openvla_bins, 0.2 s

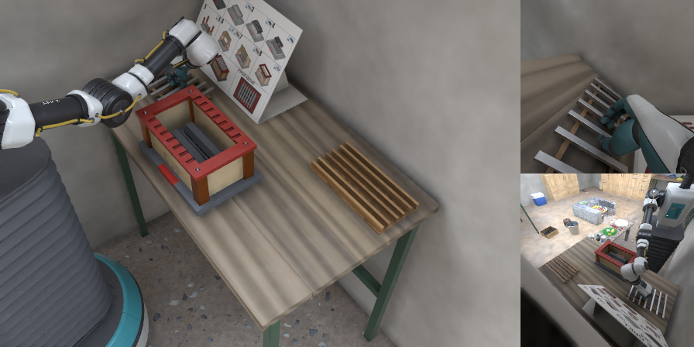R -251 -273 1598, -8 59 80, -70 -60 38, 19, tips 15 30 124, 23 64 125, 6 63 125, -10 40 66, -21 39 60. Base. Camera 1071, 0 -65 -76

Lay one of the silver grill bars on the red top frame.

128 131 132 128 128 128 49 128 128 128 128 128 128 128 128 128 128 128 128 128 128 128 128 128 128
